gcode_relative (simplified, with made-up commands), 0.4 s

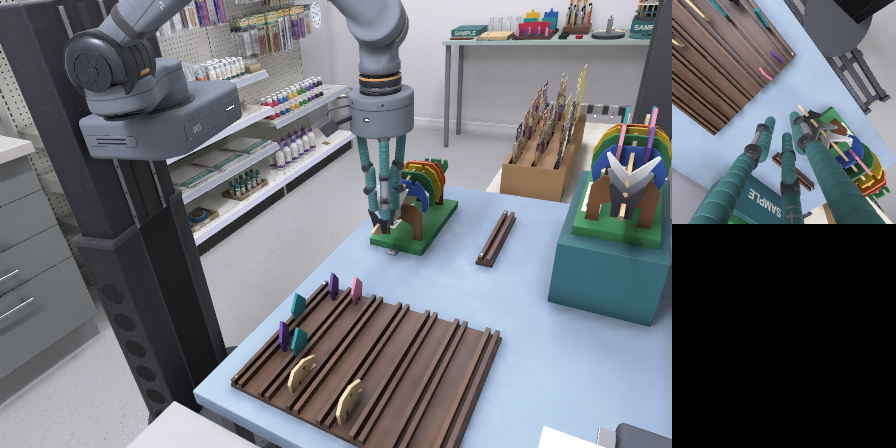R 528 -64 964, -1 0 -100, -97 23 1, 28. Base. Camera 696 -759 1342, -31 81 -49, 95 30 -9

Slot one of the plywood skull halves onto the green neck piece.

G91 G1 X4.4 Y-88.2 Z-23.0 A0.2 B-0.4 C0.5 S27.8
